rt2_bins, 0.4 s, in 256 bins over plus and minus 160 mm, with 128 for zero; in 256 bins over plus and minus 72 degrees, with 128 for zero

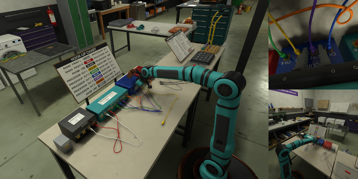R 708 -333 48, 49 -16 -86, 30 95 0, 28. Base. Camera 362 739 815, 27 -78 -57, -96 -29 -5

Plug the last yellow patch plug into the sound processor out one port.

0 125 130 138 128 128 128 190 128 128 128
